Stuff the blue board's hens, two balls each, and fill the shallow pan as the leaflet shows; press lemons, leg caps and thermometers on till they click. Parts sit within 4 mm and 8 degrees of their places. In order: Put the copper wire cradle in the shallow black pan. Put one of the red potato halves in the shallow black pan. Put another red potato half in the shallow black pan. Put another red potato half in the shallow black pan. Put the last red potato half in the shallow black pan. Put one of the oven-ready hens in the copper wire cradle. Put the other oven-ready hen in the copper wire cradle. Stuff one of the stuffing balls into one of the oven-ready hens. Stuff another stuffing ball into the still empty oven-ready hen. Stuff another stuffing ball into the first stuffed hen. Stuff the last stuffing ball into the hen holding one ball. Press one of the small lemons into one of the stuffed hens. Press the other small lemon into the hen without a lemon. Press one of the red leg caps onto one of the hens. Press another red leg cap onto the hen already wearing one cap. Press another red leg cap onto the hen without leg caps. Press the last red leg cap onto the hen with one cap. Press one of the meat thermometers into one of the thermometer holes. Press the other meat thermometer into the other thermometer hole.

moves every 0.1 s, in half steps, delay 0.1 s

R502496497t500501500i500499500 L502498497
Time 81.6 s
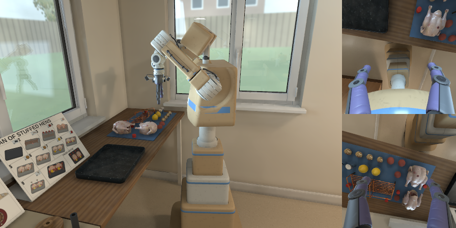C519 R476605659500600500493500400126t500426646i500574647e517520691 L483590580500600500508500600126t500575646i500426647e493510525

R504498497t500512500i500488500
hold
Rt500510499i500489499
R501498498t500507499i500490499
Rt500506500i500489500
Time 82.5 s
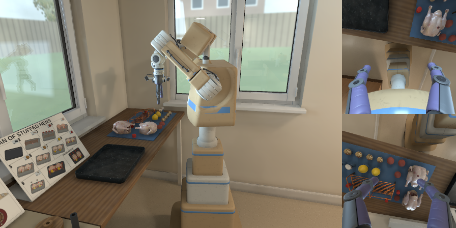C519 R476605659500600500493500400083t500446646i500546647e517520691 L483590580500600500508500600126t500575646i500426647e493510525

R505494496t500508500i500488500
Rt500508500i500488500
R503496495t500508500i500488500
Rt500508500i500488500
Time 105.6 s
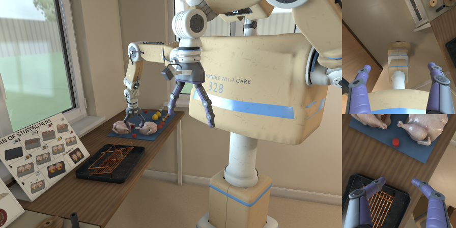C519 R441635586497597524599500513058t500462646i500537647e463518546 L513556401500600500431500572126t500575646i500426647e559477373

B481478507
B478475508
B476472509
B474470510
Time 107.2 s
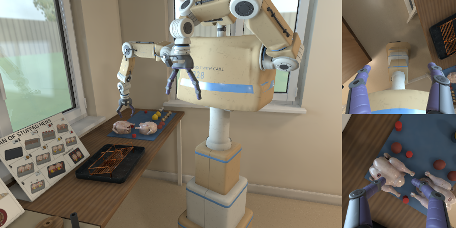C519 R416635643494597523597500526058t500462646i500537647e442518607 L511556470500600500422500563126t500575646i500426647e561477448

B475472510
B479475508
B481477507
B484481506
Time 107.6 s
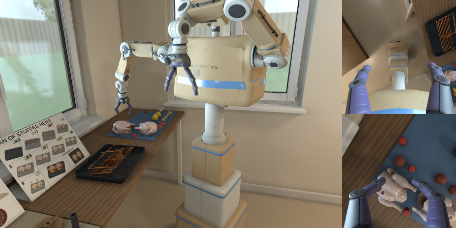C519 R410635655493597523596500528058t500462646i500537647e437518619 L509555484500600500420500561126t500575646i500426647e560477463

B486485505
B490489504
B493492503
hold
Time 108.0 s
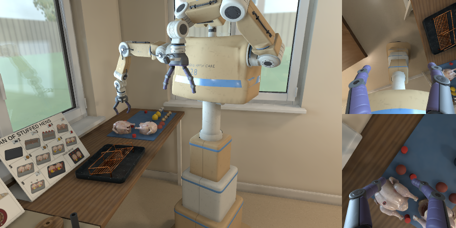C519 R406635661493597523596500530058t500462646i500537647e435518624 L508556491500600500420500559126t500575646i500426647e560477470

hold
hold
R506518506
R507544516
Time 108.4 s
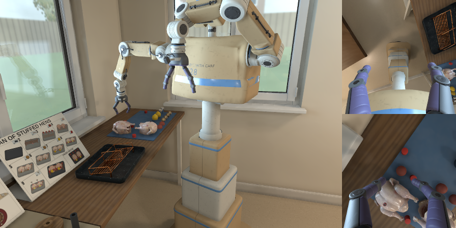C519 R406635661492597523595500530058t500462646i500537647e435520625 L508556491500600500419500559126t500575646i500426647e559477470

R509570521
R508582518
R509580509
R506566501
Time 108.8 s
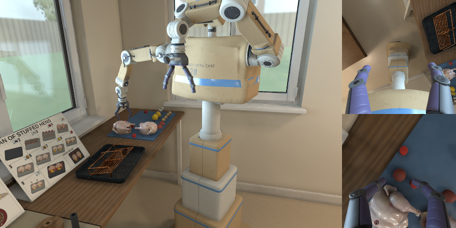C519 R407652665493597523595500530058t500462646i500537647e438538627 L508556492500600500420500559126t500575646i500426647e559477470

R505550498
R503534499
R503516499
hold
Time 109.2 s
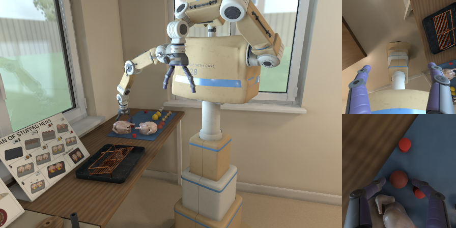C519 R407662665493597523595500530058t500462646i500537647e441549626 L508556492500600500419500559126t500575646i500426647e559477470

hold
R503496499t500506500i500494500
Rt500512500i500488500
Rt500512500i500488500
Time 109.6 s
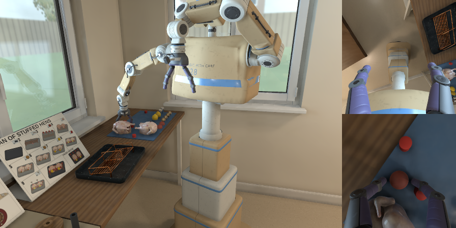C519 R407663665493597523595500530048t500467646i500532647e441549626 L508556492500600500419500559126t500575646i500426647e559477470

Rt500502499i500497499
Rt500505498i500491497
Rt500511497i500484495
Rt500514497i500481495
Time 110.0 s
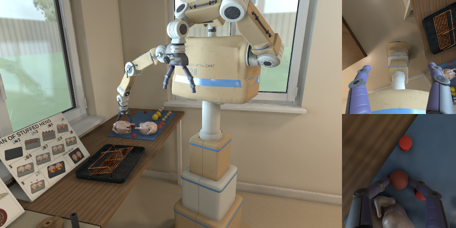C519 R407663665493597523595500530039t500472646i500527646e441549626 L508556492500600500419500559126t500575646i500426647e559477470

hold
Rt500513496i500481495
Rt500513496
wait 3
R502496501
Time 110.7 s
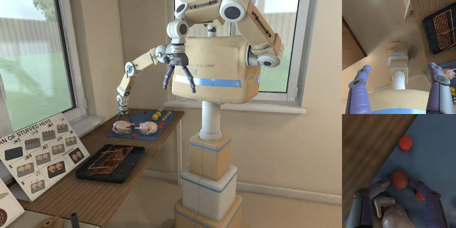C519 R407662665493597523595500530037t500473646i500526646e441549626 L508556492500600500419500559126t500575646i500426647e559477470

hold
hold
R504496500
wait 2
R504476500
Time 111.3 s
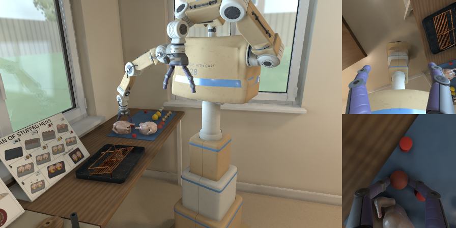C519 R407662665493597523595500530037t500473646i500526646e442550626 L508556492500600500419500559126t500575646i500426647e559477470

R503452499
R502434497
R500420488500496500500
R495416463498484499500
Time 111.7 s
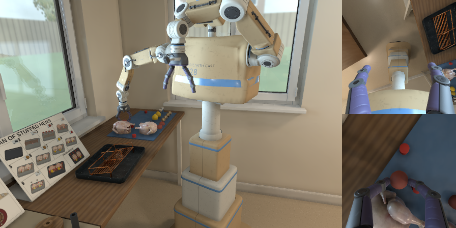C519 R407650664492597523595501531037t500473646i500526646e437534627 L508556492500600500419500559126t500575646i500426647e559477470

R488418439498474499500
R481430419500466500500
R478442408501460498500
R477460402499456497500
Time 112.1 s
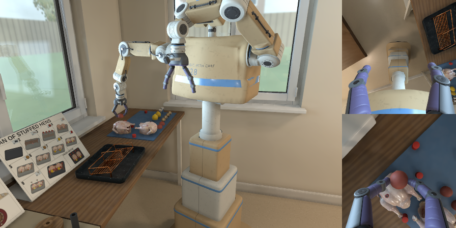C519 R403635647486597521585500553036t500473646i500526646e434515623 L508556492500600500419500559126t500575646i500426647e559477470

R475474397498454499500
R474482394498454499500
R474486394500454500500
R475490392500454500500
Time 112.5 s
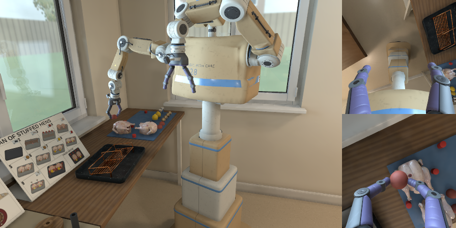C519 R396631624480597515561500580036t500473646i500526646e433512621 L508556492500600500419500559126t500575646i500426647e559477470

R475494392498454499500
R474494391498452499500
R475496397500454500500
R477498402499458502500
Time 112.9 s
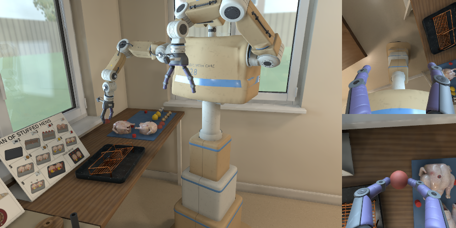C519 R390631600477597507529500596036t500473646i500526646e433521621 L508556492500600500419500559126t500575646i500426647e559477470

R480498413499462502500
R485496432499470502500
R493498455500480500500
R498498476500490500500
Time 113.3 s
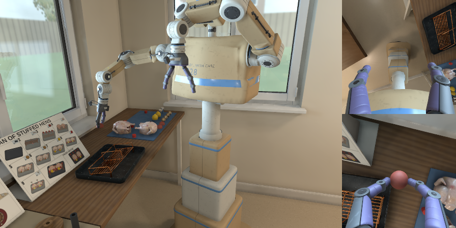C519 R386631584476597501506500600036t500473646i500526646e433536620 L508556492500600500420500559126t500575646i500426647e559477470

hold
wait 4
R503496502
hold
hold
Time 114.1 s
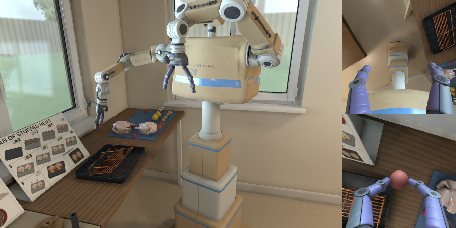C519 R385631584476597501506500600036t500473646i500526646e433537620 L508556492500600500419500559126t500575646i500426647e559477470

B500500501
B502502509
B507506524
B511510541
B515513554
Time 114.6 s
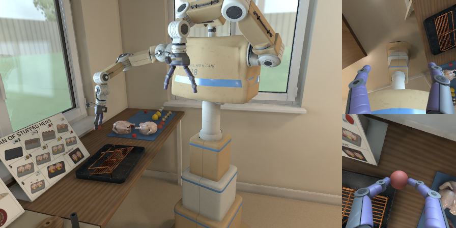C519 R384631573476597500500501600036t500473646i500526646e429538607 L511555488500600499417501555126t500575646i500426647e565477467

R504494497502500501500 B517515561
B517516564
B516515562
B515513556
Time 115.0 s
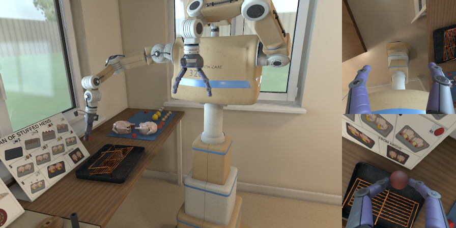C519 R383631530476597496482500598036t500473646i500526646e421537572 L524556470500600500408500539126t500575646i500426647e581477461

B512510542
B508507527
hold
hold
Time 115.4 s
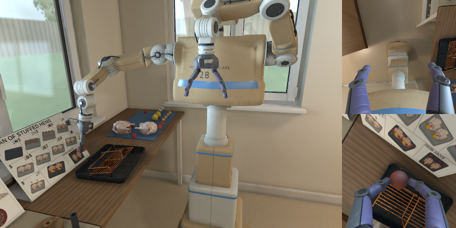C519 R387631506477597493471500596036t500473646i500526646e419537556 L534556461500600500404500528126t500575646i500426647e589477459

hold
hold
hold
hold
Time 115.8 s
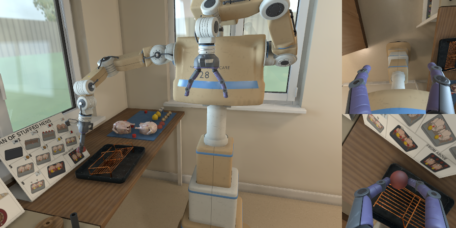C519 R386631507477597493471500596036t500473646i500526646e419537556 L533556462500600500404500528126t500575646i500426647e589477459

hold
hold
R503518504
R504542505
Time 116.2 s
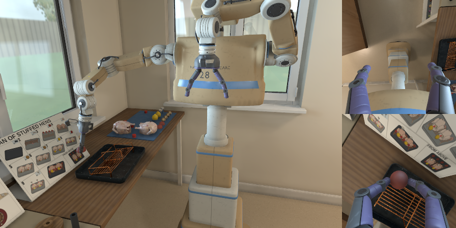C519 R386631506477597493471500596036t500473646i500526646e420539556 L533556462500600500404500528126t500575646i500426647e589477459

R505560503
R503572504
R503574504
R503570502499498502500
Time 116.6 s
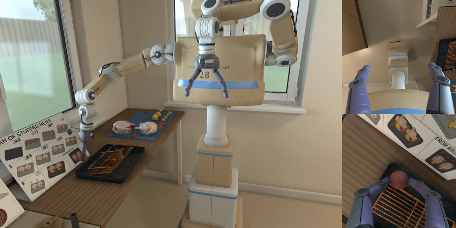C519 R386647507477597493471500596036t500473646i500526646e423551554 L533556462500600500404500528126t500575646i500426647e589477459

R503564502
R503554502
R503540502
R502526501
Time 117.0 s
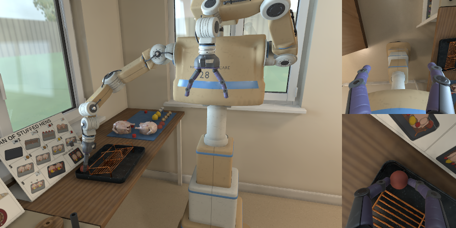C519 R387661507477597493471500596036t500473646i500526646e427560549 L533556462500600500404500528126t500575646i500426647e589477459

R503510502
hold
hold
hold
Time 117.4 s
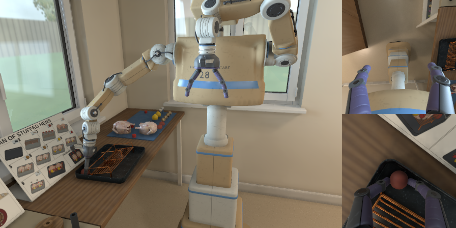C519 R387663507477597493471500596036t500473646i500526646e427561549 L533556462500600500404500528126t500575646i500426647e589477459

hold
R503496499
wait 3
Rt500507499i500490498
Rt500499500i500499500
Rt500498500i500502500
Rt500496500i500504500
Rt500494500i500506500
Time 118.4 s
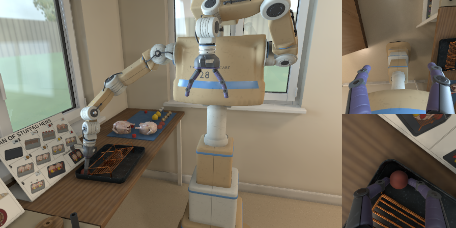C519 R387663507477597493471500596042t500470646i500529646e427561549 L533556462500600500404500528126t500575646i500426647e589477459

Ri500506500
Ri500504500
hold
R503484502
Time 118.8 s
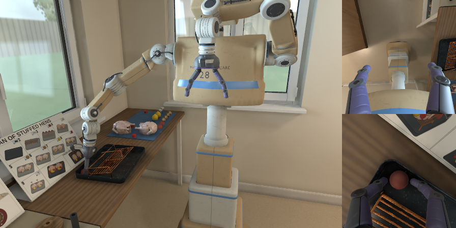C519 R387664507477597493471500596052t500466646i500534646e427561548 L533556462500600500404500528126t500575646i500426647e589477459

R503464502
R503444502
R503428502
R501426514500510500500t500498500i500502500
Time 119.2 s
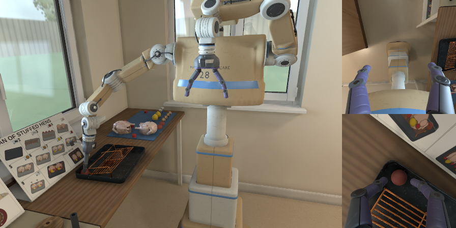C519 R387653506476597493471500596052t500466646i500534646e424553553 L533556462500600500404500528126t500575646i500426647e589477459

R498436536500528500500
R497450555499544497500t500497500i500503500
R493466570499554497500
R494480572500558500500
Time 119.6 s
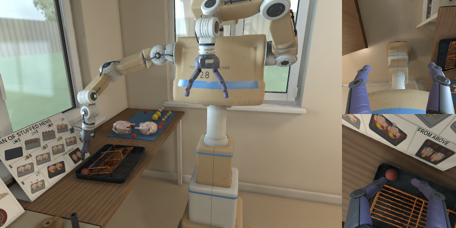C519 R385643517476597499500501600057t500463646i500536646e421542558 L533556462500600500404500528126t500575646i500426647e589477459

R494484572500558500500
R495484562500548500500
R498486545501534498500
R500490530501522498500
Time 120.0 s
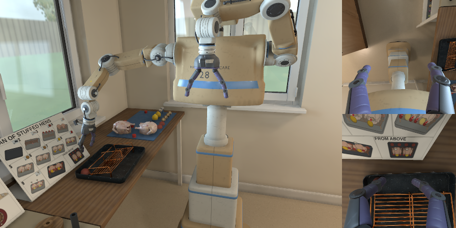C519 R384640530477597508535501594058t500462646i500537646e419534560 L533556462500600500404500528126t500575646i500426647e589477459

hold
R503496506502502501500
R505496503
hold
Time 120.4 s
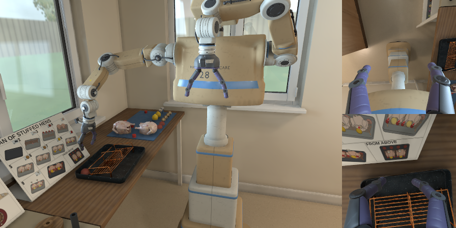C519 R384640532478597510539500592058t500462646i500537646e419534560 L533556462500600500404500528126t500575646i500426647e589477459

hold
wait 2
B500500495
B500501485
B499502474
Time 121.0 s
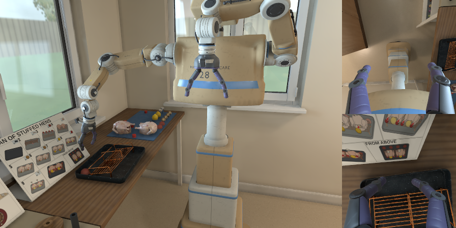C519 R384640534478597510540500592058t500462646i500537646e420534563 L533556462500600500404500530126t500575646i500426647e587477458

B499502464
B499502456
B499502446
B499503439
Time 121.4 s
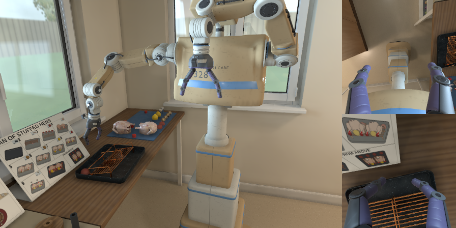C519 R386640551479597512549500587058t500462646i500537646e425534575 L527556465500600500408500539126t500575646i500426647e582477456

B498504432
B498504427
B498504424
L504498500 B498504422
